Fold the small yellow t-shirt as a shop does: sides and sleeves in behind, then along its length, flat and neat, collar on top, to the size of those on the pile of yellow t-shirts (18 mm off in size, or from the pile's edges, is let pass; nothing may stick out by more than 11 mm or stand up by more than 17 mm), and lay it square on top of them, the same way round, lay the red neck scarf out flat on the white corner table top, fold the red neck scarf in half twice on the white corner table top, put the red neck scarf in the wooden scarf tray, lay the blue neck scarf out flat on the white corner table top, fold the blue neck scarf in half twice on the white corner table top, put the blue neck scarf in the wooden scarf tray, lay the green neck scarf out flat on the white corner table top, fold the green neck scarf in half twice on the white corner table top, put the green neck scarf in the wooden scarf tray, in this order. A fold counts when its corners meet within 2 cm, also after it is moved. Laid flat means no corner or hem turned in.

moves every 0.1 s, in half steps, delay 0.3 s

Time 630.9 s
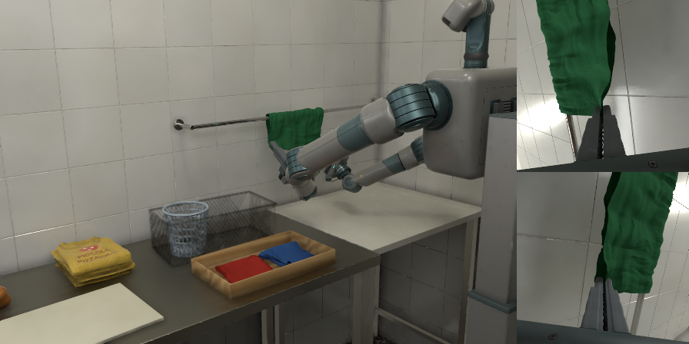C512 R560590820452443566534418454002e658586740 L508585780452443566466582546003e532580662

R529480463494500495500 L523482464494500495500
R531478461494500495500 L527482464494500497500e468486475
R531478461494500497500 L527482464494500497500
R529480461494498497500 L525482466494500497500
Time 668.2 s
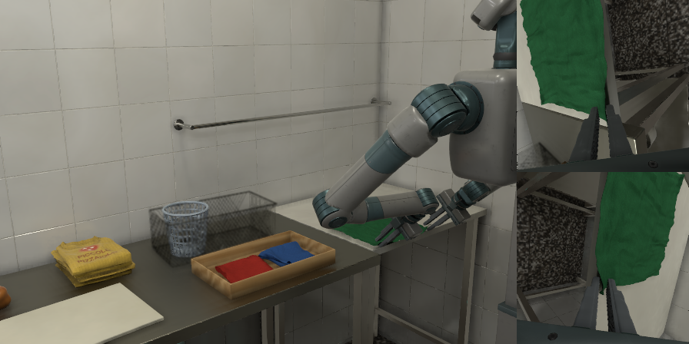C512 R658662730458571557458429557013e759582720 L603662688460574554544567440014e551606621

R503506492 L503506492
hold
hold
hold
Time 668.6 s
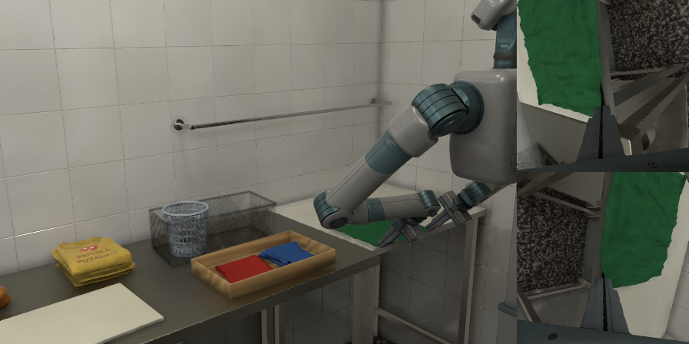C512 R659663728458571557458430557002e760583720 L604663687460574554544567440002e551606621

hold
R500490498 L500492496498500498500
R500482496496500496500 L500484496498500496500
R500468498494500495500e496476520 L500470498494500495500
R500458498489500491500 L498460500491500493500
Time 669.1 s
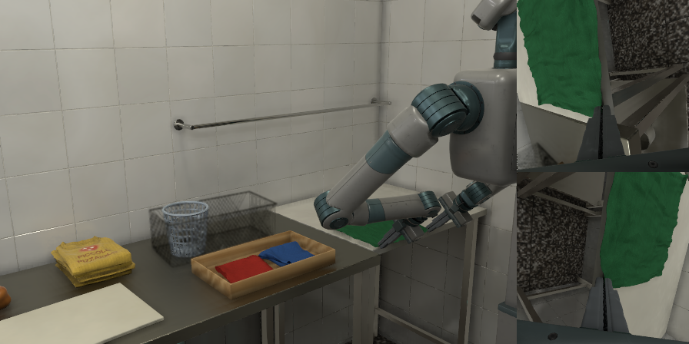C512 R659664728458571557458430557002e760583719 L604663687460574554544567440002e552607621

R500446498485500489500 L498446500487500491500
R500438498481500486500 L498438500483500487500
R498430498476500482500 L498430498479500486500
R498426498474500480500 L498428498479500484500e480460530
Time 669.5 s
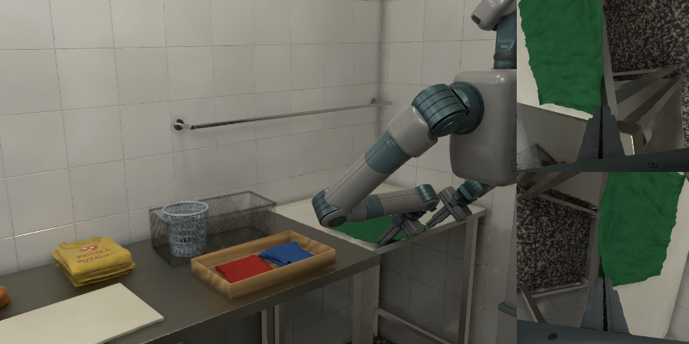C512 R660659728460574554456433560002e760580721 L604659687462577551546564438002e550605622

R498426498474500480500 L498426498477500484500e481458532
R498426498474500480500 L498426500476500482500e475446540
R498428498474500480500 L500428498476500482500e470434545
R498428498472500480500 L500428498476500482500e466420551
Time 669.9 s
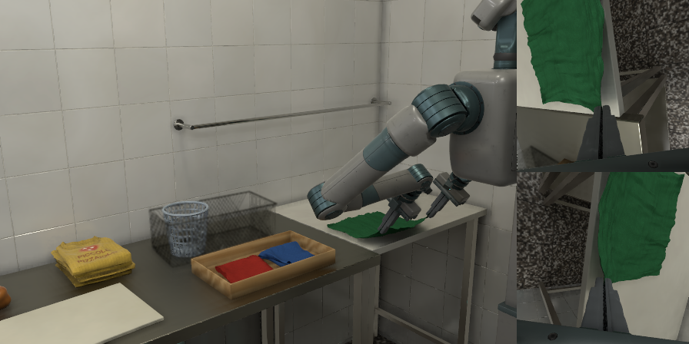C512 R659648728468584544450446568002e758572727 L604648687469585542550552431002e547601625

R500426496472500480500 L500428498474500482500e464412549
R500426496472500480500 L500426496474500482500e464408547
R501432494474500480500 L501432494474500482500e465408541
R501440492476500482500 L503440492476500482500e467412533
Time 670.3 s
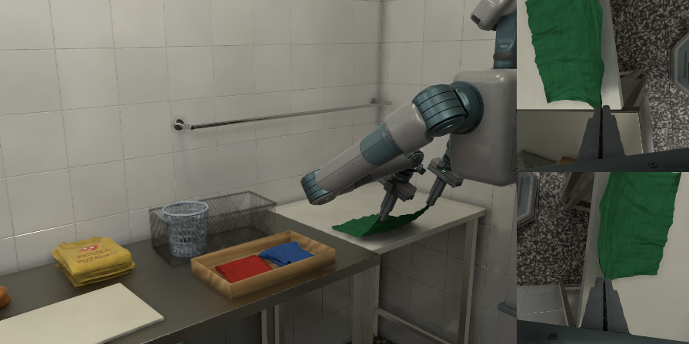C512 R659637729477592531445462574002e754562733 L604637687478593531555538425002e543591632

R503452492479500484500 L503452492479500484500e472424524
R503460492481500486500 L501460492481498486500e477438516
R503470494485500489500 L501470494485498489500e483452511
R501476492489500491500 L501478494489500491500e487460509
